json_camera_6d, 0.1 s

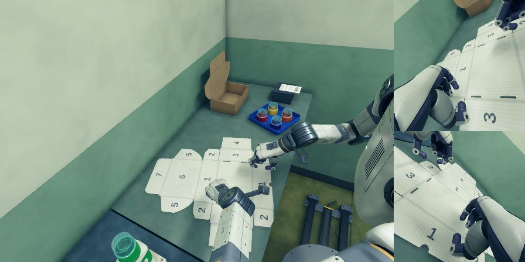R 258 152 902, -7 74 67, -99 -14 5, 18, tips 17 23 106, 17 68 108, 6 43 75, -10 40 66, -21 39 60. L 89 247 809, 2 66 75, 36 70 -62, 16, tips 17 -25 107, 17 -68 108, 6 -44 74, -10 -40 66, -21 -39 60. Base. Camera 1564, -9 -76 -64
{"right": {"position": [0.258, 0.152, 0.902], "rotation": [-0.132, 0.657, -0.742, -0.989, -0.137, 0.054], "gripper": 0.018, "thumb": [0.017, 0.023, 0.106], "index": [0.017, 0.068, 0.108], "middle": [0.006, 0.043, 0.075], "ring": [-0.010, 0.040, 0.066], "little": [-0.021, 0.039, 0.060]}, "left": {"position": [0.089, 0.247, 0.809], "rotation": [0.934, -0.284, 0.217, 0.357, 0.698, -0.620], "gripper": 0.016, "thumb": [0.017, -0.025, 0.107], "index": [0.017, -0.068, 0.108], "middle": [0.006, -0.044, 0.074], "ring": [-0.010, -0.040, 0.066], "little": [-0.021, -0.039, 0.060]}, "base": [0.000, 0.000, 0.000]}

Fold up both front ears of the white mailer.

{"right": {"position": [0.262, 0.141, 0.910], "rotation": [0.032, 0.651, -0.758, -0.997, -0.033, -0.071], "gripper": 0.014, "thumb": [0.017, 0.026, 0.106], "index": [0.017, 0.066, 0.107], "middle": [0.006, 0.043, 0.074], "ring": [-0.010, 0.040, 0.065], "little": [-0.021, 0.039, 0.060]}, "left": {"position": [0.104, 0.249, 0.801], "rotation": [0.958, -0.242, 0.156, 0.285, 0.717, -0.637], "gripper": 0.015, "thumb": [0.017, -0.026, 0.106], "index": [0.017, -0.066, 0.107], "middle": [0.006, -0.044, 0.074], "ring": [-0.010, -0.041, 0.066], "little": [-0.021, -0.039, 0.060]}, "base": [0.000, 0.000, 0.000]}
